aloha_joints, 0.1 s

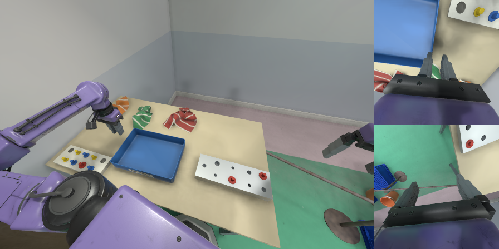R joints 152 47 33 97 -21 -101 59, 498 -311 1040, 0 0 -100, 0 100 0, 94. L joints 88 117 99 124 -44 -119 59, 295 504 927, -1 0 -100, -21 98 0, 23. Torso joints 675. Base. Head 28 48. Camera 120 37 1390, 59 31 -74, 47 -88 0
[1.534, 2.045, 1.736, 2.164, -0.774, -2.075, 1.038, 0.25, 2.658, 0.812, 0.581, 1.686, -0.375, -1.764, 1.025, 1.00, 0.675, 0.000, 0.000, 0.000, 0.489, 0.839]

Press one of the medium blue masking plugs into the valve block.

[1.571, 2.168, 1.699, 2.108, -0.791, -2.095, 0.869, 0.25, 2.658, 0.811, 0.581, 1.686, -0.376, -1.764, 1.025, 1.00, 0.675, 0.000, 0.000, 0.000, 0.489, 0.839]
